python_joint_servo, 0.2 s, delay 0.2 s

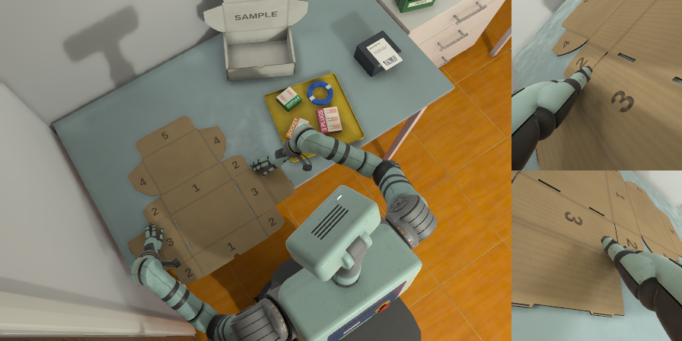R joints 37 31 -25 104 84 -96 16, 480 -106 779, -12 -1 -99, 53 85 -7, 25, tips 47 87 63, 23 121 81, 4 128 87. L joints 17 16 29 111 71 -114 19, 459 373 776, -6 -9 -99, -98 17 4, 24, tips 46 -87 63, 22 -118 84, 4 -128 86. Torso joints 194. Base. Camera 46 227 2256, 30 -17 -94, -55 -84 -2
right.servo_j([0.652, 0.541, -0.431, 1.806, 1.465, -1.675, 0.277])
right.gripper.move(0.025)
right.move_thumb(0.047, 0.087, 0.063)
right.move_index(0.023, 0.121, 0.081)
right.move_middle(0.004, 0.128, 0.087)
left.servo_j([0.300, 0.288, 0.498, 1.937, 1.242, -1.996, 0.325])
left.gripper.move(0.024)
left.move_thumb(0.046, -0.087, 0.063)
left.move_index(0.022, -0.118, 0.084)
left.move_middle(0.004, -0.128, 0.086)
torso.move(0.194)
base.move(0.000, 0.000, 0.000)

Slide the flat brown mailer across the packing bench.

right.servo_j([0.652, 0.553, -0.429, 1.803, 1.502, -1.681, 0.232])
right.gripper.move(0.024)
right.move_middle(0.004, 0.127, 0.088)
left.servo_j([0.271, 0.297, 0.491, 1.980, 1.283, -2.056, 0.385])
left.gripper.move(0.023)
left.move_index(0.023, -0.119, 0.082)
left.move_middle(0.004, -0.126, 0.089)
